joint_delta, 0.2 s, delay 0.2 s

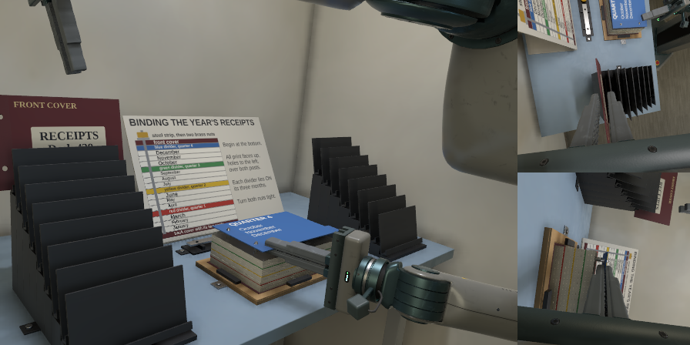R joints -18 5 -52 111 -89 -29 -14, 410 113 88, 92 38 -1, 1 0 100, 1. L joints 101 48 -90 68 -69 107 -56, 643 401 370, -22 -22 -95, -96 -14 25, 14. Torso joints 744. Base. Camera -177 580 383, 80 -57 -21, -56 -82 10

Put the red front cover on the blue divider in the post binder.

R500500500500500500499499 L501499495500493496496500 B500500500
